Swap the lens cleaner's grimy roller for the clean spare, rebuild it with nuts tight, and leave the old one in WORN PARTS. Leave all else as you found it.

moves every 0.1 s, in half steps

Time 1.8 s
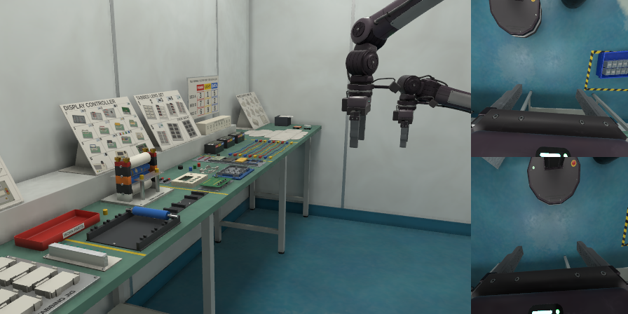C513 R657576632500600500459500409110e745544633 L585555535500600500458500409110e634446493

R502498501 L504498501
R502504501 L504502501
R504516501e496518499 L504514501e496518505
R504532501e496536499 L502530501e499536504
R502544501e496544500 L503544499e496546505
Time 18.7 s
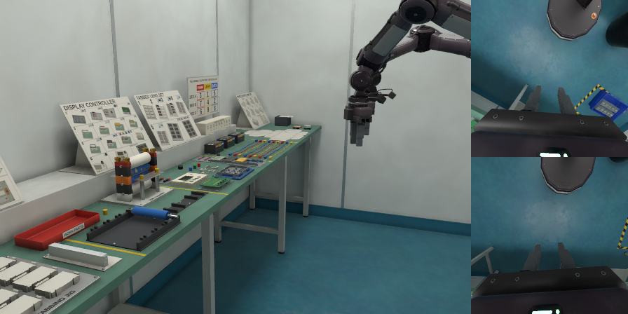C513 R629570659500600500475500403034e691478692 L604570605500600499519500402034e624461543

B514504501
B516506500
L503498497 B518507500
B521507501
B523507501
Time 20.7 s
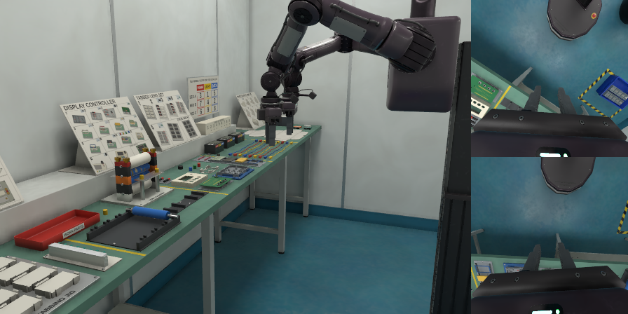C513 R552571664500600500477500403034e614478698 L528571609500600499520499402034e550461548

B548516501
B549516501
B549517502
B549517502
B549517502
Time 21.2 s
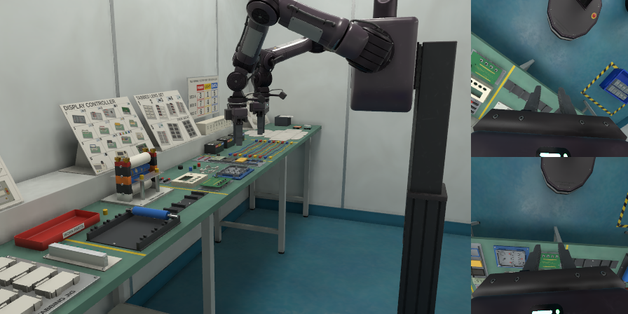C513 R523571666500600500477500403034e585478700 L499571611500600499521499402034e521461550

B549517501
B548516501
B548516502
B548516502
B547516501
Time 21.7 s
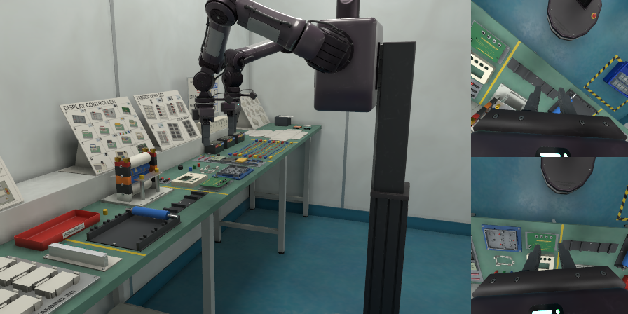C513 R495571667500600500478500402034e555478702 L471570612500600499521499402034e493461551

B545516501
B544515502
B544515502
B543514501
B541514501
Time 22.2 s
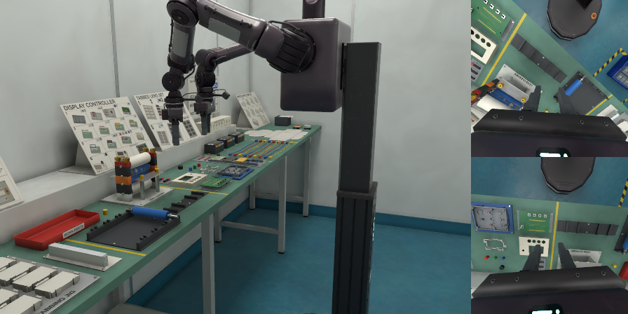C513 R468571668500600500478500402034e529478704 L445571613500600500522500402034e467461552

B539513502
B537513502
B536512501
B534512501
B532511501
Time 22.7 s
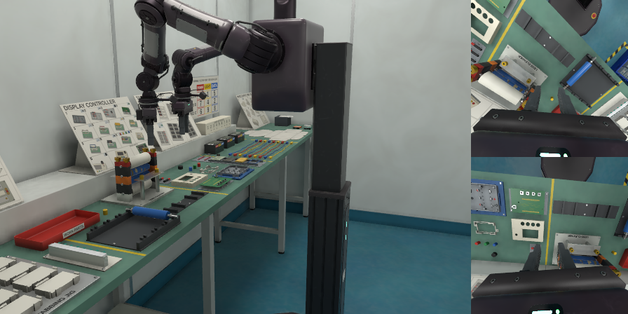C513 R446571669500600500479500402034e507478705 L423571614500600499523500403034e446461553

B530510501
B528509501
B525509501
B523508500
B521507500
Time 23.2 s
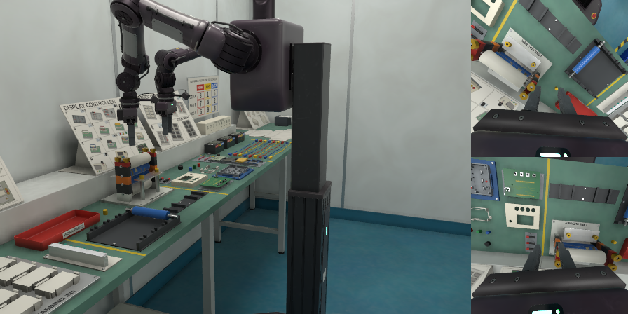C513 R430571670500600500479500402034e491478705 L407571614500600499523499403034e430461553

B518506501
B516505501
B513505500
B510504500
B508503500
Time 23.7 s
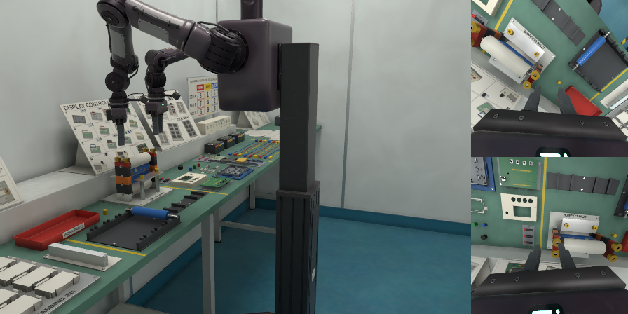C513 R422571670500600500479500402034e482478706 L399571614500600499523499403034e422461554

B505501501
B502501500
hold
hold
hold
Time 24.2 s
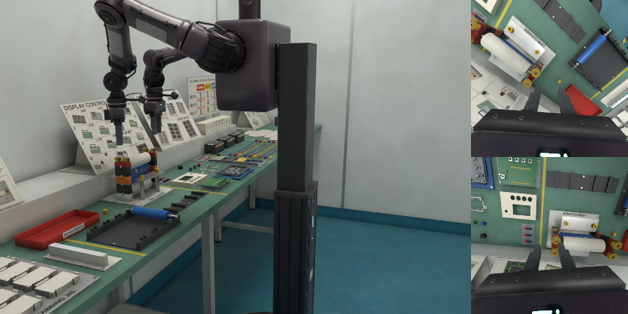C513 R420571670500600500479500402034e480478706 L397570614500600500523500403034e420461554

hold
R485510499500494500500 L502510511500504500500
R468522499500488500500 L507524526500506500500
R456536498500482500500 L509536538500510500500
R449544498500478500500 L509544544502512501500
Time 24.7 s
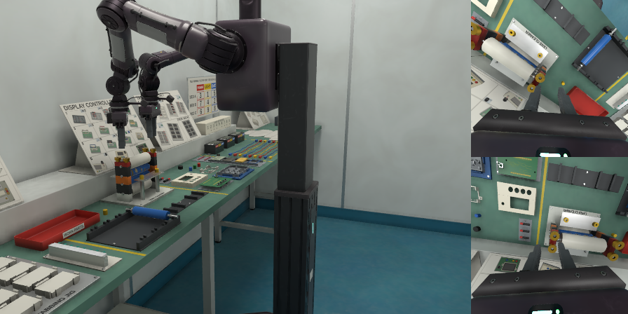C513 R414575670500600500488500401034e476480701 L398575620500600499518499402034e420464560

R460550498500482500500 L509550533502508501500
R478550496500490500500 L507552520500504500500
R494540498 L506540507500502500500
R501526498 L504526500
R503512497 L503512499
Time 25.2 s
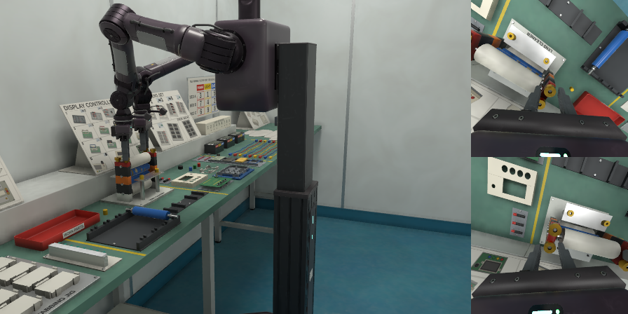C513 R407587670501600500496500400034e470487696 L399587625500600500514500401034e419472567

hold
hold
R502498501499500502478 L501498498500500500478
hold
R503498499500500500500
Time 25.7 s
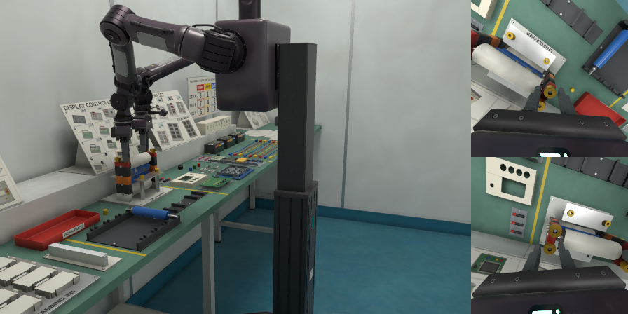C513 R407588670500600500496500400034e470487696 L399588625500600500514500401034e419473567

hold
hold
hold
hold
hold
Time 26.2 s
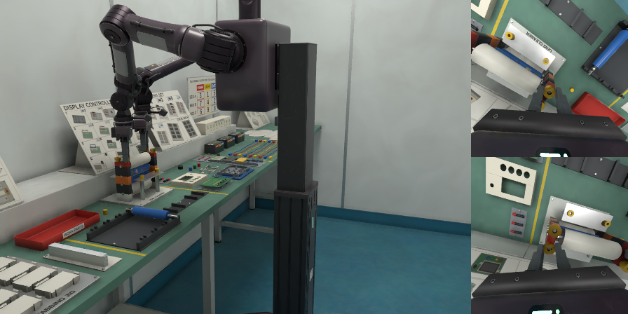C513 R407588670500600500497500400022e470487696 L399588625500600499514499401024e419473567

hold
hold
hold
hold
R503498499500454500500e493484489 L502498501502452501500
